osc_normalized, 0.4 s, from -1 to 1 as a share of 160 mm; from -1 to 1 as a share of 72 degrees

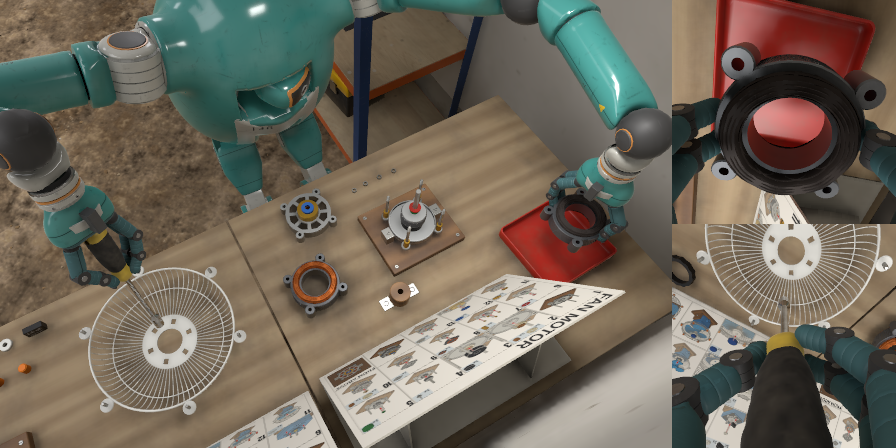R 439 -371 260, 35 0 -94, -52 83 -19, 15, tips 0 -17 145, 12 15 146, -12 16 146. L 650 375 127, 0 1 -100, 98 20 1, 82, tips 0 54 146, 12 -46 146, -12 -44 145. Base. Camera 845 -201 930, -43 19 -88, 46 89 -3

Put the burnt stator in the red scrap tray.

[0.000, 0.000, 0.000, 0.000, 0.000, 0.000, 0.99, 0.000, 0.000, 0.000, 0.000, 0.000, 0.000, 0.000, 0.000, 0.000, -0.024, -0.014, -0.384, -0.004, -0.001, 0.000, -0.07, 0.000, 0.000, 0.000, 0.000, 0.000, 0.000, 0.000, 0.000, 0.000, 0.000, 0.000, 0.000]
